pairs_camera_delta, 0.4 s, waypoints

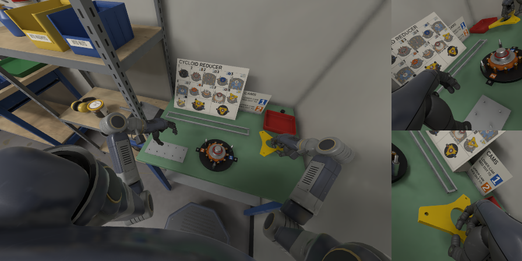R 391 97 640, -1 58 81, -24 -79 57, 2, tips 18 34 106, 19 58 109, 7 45 63, -10 42 56, -22 42 51. L -130 33 614, 26 59 77, -70 66 -28, 64, tips 15 -7 124, 24 -86 126, 6 -86 125, -10 -40 66, -22 -39 60. Base. Head 16 54. Camera 643, 0 -59 -81

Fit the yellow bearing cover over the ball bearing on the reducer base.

R: position x=-154 y=-12 z=-34 rotation rx=+4.1 ry=-10.0 rz=-9.9 grip=-2 thumb thumb_x=+2 thumb_y=+19 thumb_z=-11 index index_x=+4 index_y=-19 index_z=-14 middle middle_x=+0 middle_y=+0 middle_z=+0 ring ring_x=+0 ring_y=+0 ring_z=+0 little little_x=+1 little_y=-1 little_z=+1 | L: position x=+0 y=+0 z=+0 rotation rx=-0.1 ry=-0.1 rz=+0.0 thumb thumb_x=+0 thumb_y=+1 thumb_z=+0 index index_x=+0 index_y=+0 index_z=+0 middle middle_x=+0 middle_y=+0 middle_z=+0 ring ring_x=+0 ring_y=+0 ring_z=+0 little little_x=+0 little_y=+0 little_z=+0 | base forward=+0 left=+0 turn_left=+0.0
